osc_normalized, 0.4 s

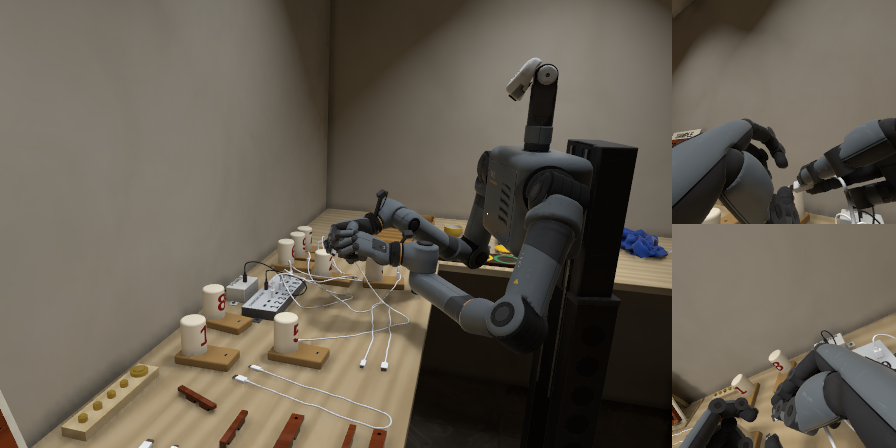R 547 -12 195, 32 88 -34, 92 -38 -13, 0, tips 18 43 123, 24 52 125, 6 57 125, -13 42 57. L 541 20 190, 80 -37 -47, -59 -42 -69, 10, tips 17 -28 107, 26 -66 109, 6 -43 75, -13 -40 66. Base. Camera 553 1278 607, 0 -97 -26, -100 0 3

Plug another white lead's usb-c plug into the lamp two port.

[0.000, 0.000, 0.000, 0.000, 0.000, 0.000, 1.00, 0.000, 0.000, 0.000, 0.000, 0.000, 0.000, 0.000, 0.000, 0.000, 0.000, 0.000, 0.000, -0.016, 0.014, 0.004, 0.000, 0.000, 0.000, 0.80, 0.000, 0.000, 0.000, -0.001, 0.009, 0.000, 0.000, 0.000, 0.000, 0.000, 0.000, 0.000, 0.000, 0.000, 0.000]
